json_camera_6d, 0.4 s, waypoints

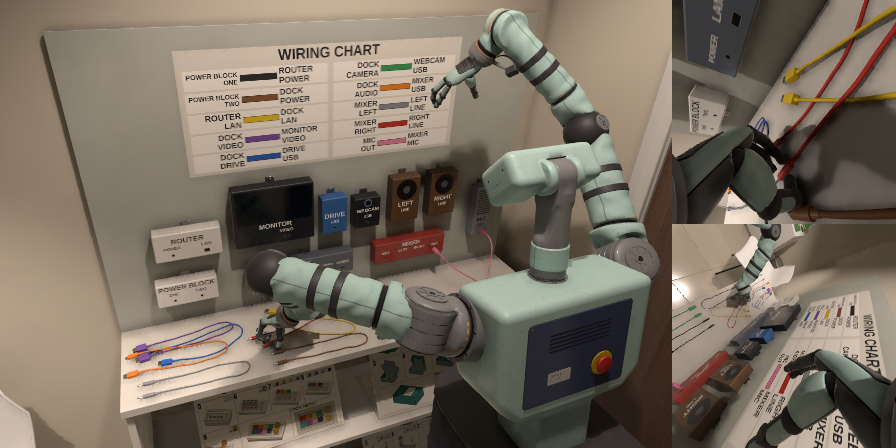R 296 -309 1223, 11 49 86, -98 20 1, 81, tips 13 -10 103, 18 89 104, 3 90 105. L -184 328 1317, -23 95 21, 78 31 -54, 8, tips 14 -25 90, 15 -54 91, 6 -36 62. Base. Camera 921, 1 -88 -48
{"right": {"position": [0.296, -0.309, 1.223], "rotation": [0.161, 0.847, -0.507, -0.981, 0.196, 0.015], "gripper": 0.081, "thumb": [0.013, -0.010, 0.103], "index": [0.018, 0.089, 0.104], "middle": [0.003, 0.090, 0.105]}, "left": {"position": [-0.184, 0.328, 1.317], "rotation": [0.580, -0.039, 0.814, 0.782, 0.309, -0.542], "gripper": 0.008, "thumb": [0.014, -0.025, 0.090], "index": [0.015, -0.054, 0.091], "middle": [0.006, -0.036, 0.062]}, "base": [0.000, 0.000, 0.000]}

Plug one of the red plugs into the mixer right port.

{"right": {"position": [0.295, -0.309, 1.224], "rotation": [0.161, 0.847, -0.507, -0.981, 0.195, 0.015], "gripper": 0.081, "thumb": [0.013, -0.010, 0.103], "index": [0.018, 0.089, 0.104], "middle": [0.003, 0.090, 0.105]}, "left": {"position": [-0.184, 0.328, 1.318], "rotation": [0.580, -0.038, 0.813, 0.782, 0.307, -0.543], "gripper": 0.001, "thumb": [0.014, -0.030, 0.090], "index": [0.015, -0.049, 0.091], "middle": [0.006, -0.036, 0.062]}, "base": [0.000, 0.000, 0.000]}
